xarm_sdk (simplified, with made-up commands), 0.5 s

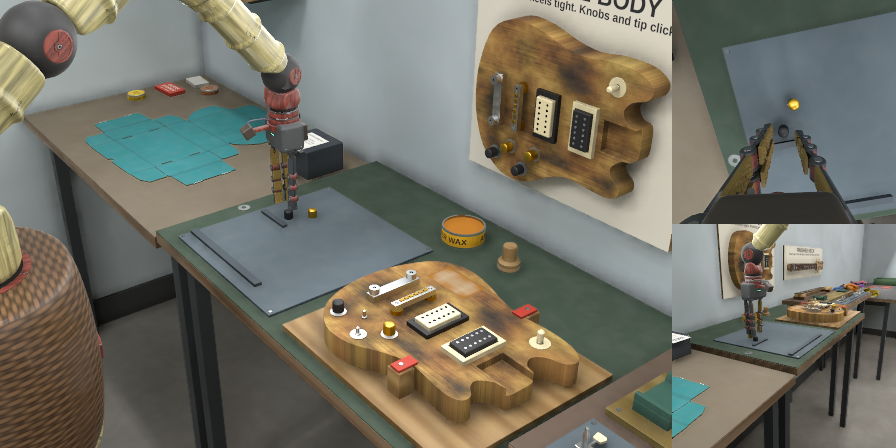R 681 293 878, 0 0 -100, 1 -100 0, 34. Base. Camera 60 -1233 1695, 38 79 -47, 90 -44 -2
arm.set_servo_cartesian([680.6, 293.3, 877.6, 179.7, 0.1, 0.4])
arm.set_gripper_position(220)
base.move(0.0, 0.0, 0.0)

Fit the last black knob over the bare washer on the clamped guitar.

arm.set_servo_cartesian([680.1, 293.5, 868.6, 179.7, 0.1, 0.5])
base.move(-0.1, 0.0, 0.0)
